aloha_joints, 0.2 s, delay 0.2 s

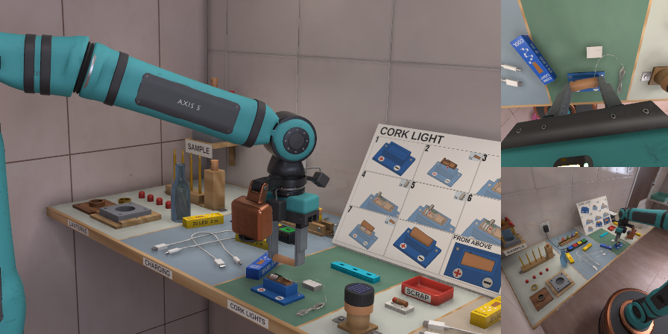R joints 52 -7 116 0 70 143, 376 -398 71, 0 -1 -100, -25 -97 1, 50. Camera -697 -794 491, 89 39 -22, 40 -91 1
[0.900, -0.122, 2.032, -0.003, 1.226, 2.500, 0.45]

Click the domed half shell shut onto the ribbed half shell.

[0.923, -0.139, 2.067, -0.005, 1.212, 2.657, 0.42]
